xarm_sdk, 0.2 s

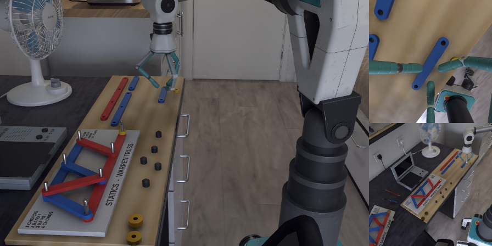R 335 -435 19, 0 0 -100, -97 24 0, 31, tips 0 -22 168, 19 11 168, -19 11 167. Base. Camera 495 778 513, -16 -88 -44, -98 18 0
arm.set_servo_cartesian([334.9, -434.6, 18.8, -179.9, 0.1, -104.0])
arm.set_gripper_position(150)
arm.move_thumb(0.0, -22.0, 167.8)
arm.move_index(18.7, 10.9, 167.6)
arm.move_middle(-18.8, 11.2, 167.1)
base.move(0.0, 0.0, 0.0)

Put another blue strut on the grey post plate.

arm.set_servo_cartesian([335.0, -434.4, 16.0, -179.9, 0.0, -104.0])
arm.set_gripper_position(149)
arm.move_thumb(0.0, -22.5, 167.4)
arm.move_index(18.2, 11.3, 167.0)
arm.move_middle(-19.0, 11.2, 167.3)
base.move(0.1, 0.0, 0.0)
